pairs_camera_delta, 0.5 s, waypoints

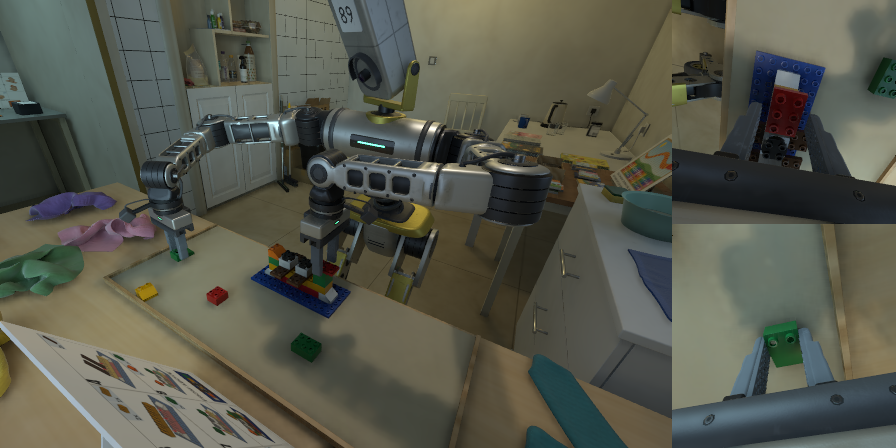R -408 71 788, -5 87 49, -82 -31 48, 30. L -24 82 645, -5 87 49, -52 40 -76, 46. Base. Camera 493, 5 -87 -49

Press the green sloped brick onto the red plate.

R: position x=+31 y=-31 z=-29 rotation rx=-0.4 ry=+5.9 rz=+3.3 grip=-30 | L: position x=+29 y=-12 z=-30 | base forward=+0 left=+0 turn_left=+0.0
